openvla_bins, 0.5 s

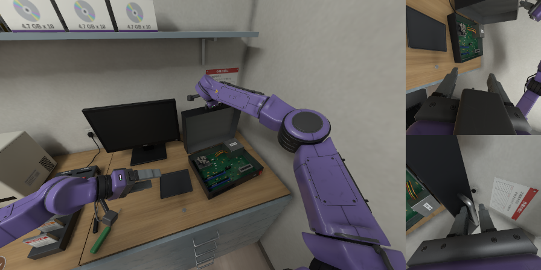R 49 -173 722, 15 4 99, -32 -94 8, 26. L -174 152 466, 70 6 71, 57 -64 -51, 70. Camera 687, 0 -79 -61

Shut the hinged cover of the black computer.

132 133 122 126 129 128 1 128 128 128 128 128 128 189
